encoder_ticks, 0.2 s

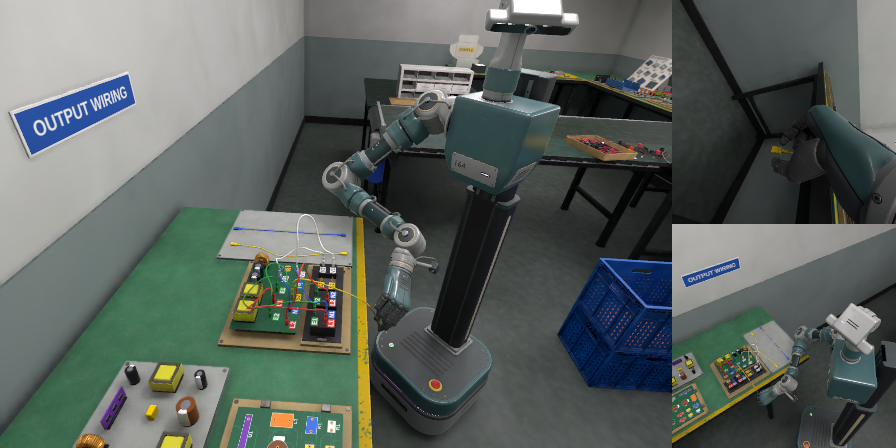R joints 42 30 -90 116 -9 -65 33, 435 59 734, 51 -18 -84, 51 85 12, 10, tips 15 29 124, 15 65 125, 6 44 75, -10 40 66, -21 39 59. Torso joints 653. Base. Camera 942 457 1425, -55 -64 -54, -78 62 5
2527,2390,1019,3365,1947,1314,2423,10,15,29,124,15,65,125,6,44,75,-10,40,66,-21,39,59,653,0,0,2048

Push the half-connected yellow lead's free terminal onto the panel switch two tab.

2526,2391,1019,3357,1946,1324,2424,4,15,33,124,15,60,125,6,44,75,-10,40,66,-21,39,59,653,0,0,2048
